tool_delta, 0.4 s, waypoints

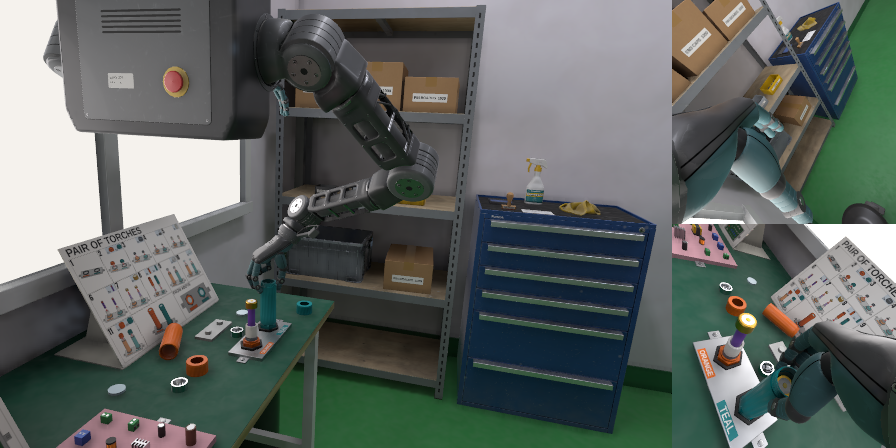R -161 435 1109, 1 100 0, -93 1 -36, 35, tips 15 21 124, 24 70 125, 6 71 125, -10 42 57. L -217 -25 1529, -1 100 0, -77 0 -64, 96, tips 15 12 123, 21 -106 124, 4 -106 125, -13 -107 122. Base. Camera 563, 1 22 97, 100 -4 0

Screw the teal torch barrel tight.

R498501501499500587486t504534488i498483495m499483494r500501499 L500500500500500500500 B500500500
